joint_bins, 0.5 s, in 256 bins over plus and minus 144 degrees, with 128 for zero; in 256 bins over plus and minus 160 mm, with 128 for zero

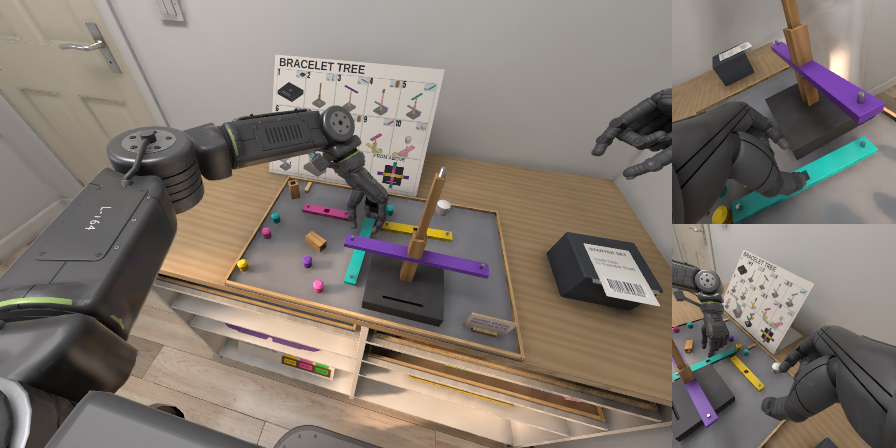R joints 131 67 -112 97 130 -64 11, 494 -241 299, -21 45 -87, 91 43 0, 20, tips 13 16 105, 13 62 105, 5 36 62, -9 34 56, -18 33 50. L joints 88 27 -97 69 134 -76 -52, 512 59 71, -37 2 -93, 5 100 0, 18, tips 13 -17 105, 13 -61 105, 5 -36 62, -8 -34 56, -18 -33 50. Torso joints 623. Base. Camera 131 19 492, 65 17 -74, 26 -97 0

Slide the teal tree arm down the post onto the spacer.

128 128 128 128 128 128 128 63 128 128 128 128 128 128 128 128 128 128 128 128 128 128 128 126 128 128 127 127 129 126 58 128 128 128 128 128 128 128 128 128 128 128 128 128 128 128 128 128 128 128
